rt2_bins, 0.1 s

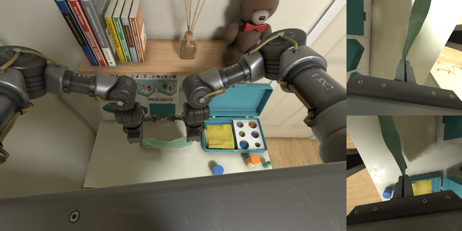R 383 -108 955, 0 0 -100, 100 -8 0, 2. L 399 108 954, 0 0 -100, -100 7 0, 2. Base. Head -6 60. Camera 116 -7 1618, 49 -5 -87, -10 -99 0

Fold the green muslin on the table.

0 125 128 121 128 125 128 255 125 128 121 127 123 128 255 128 128 128 128 128
